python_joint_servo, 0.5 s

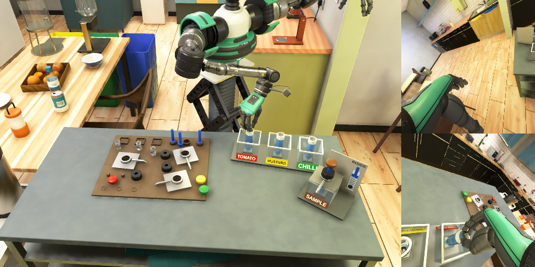R joints 104 49 -113 117 76 -108 155, 401 -250 146, -1 0 -100, 1 -100 0, 10, tips 16 33 124, 23 59 126, 6 57 125, -10 43 56, -22 42 50. L joints 109 86 -60 108 92 -100 22, 381 399 464, 0 0 -100, -100 0 0, 96, tips 15 12 123, 21 -106 124, 4 -106 125, -13 -107 122, -28 -104 102. Torso joints 337. Base. Camera 1083 -1080 985, -59 49 -64, 65 76 -1
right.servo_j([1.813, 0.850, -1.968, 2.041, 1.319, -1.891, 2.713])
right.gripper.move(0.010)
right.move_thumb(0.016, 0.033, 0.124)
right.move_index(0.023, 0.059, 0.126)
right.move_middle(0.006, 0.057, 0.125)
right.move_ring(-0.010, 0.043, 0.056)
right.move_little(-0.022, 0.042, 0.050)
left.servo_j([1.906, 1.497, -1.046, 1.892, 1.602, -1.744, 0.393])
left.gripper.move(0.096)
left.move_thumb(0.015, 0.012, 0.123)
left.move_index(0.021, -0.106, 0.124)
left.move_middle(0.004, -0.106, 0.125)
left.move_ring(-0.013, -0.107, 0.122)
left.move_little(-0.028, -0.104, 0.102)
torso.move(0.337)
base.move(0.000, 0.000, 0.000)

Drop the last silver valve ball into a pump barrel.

right.servo_j([1.809, 0.854, -1.971, 2.044, 1.313, -1.887, 2.714])
right.gripper.move(0.000)
right.move_thumb(0.017, 0.043, 0.122)
right.move_index(0.022, 0.052, 0.124)
right.move_middle(0.006, 0.053, 0.123)
right.move_little(-0.021, 0.041, 0.051)
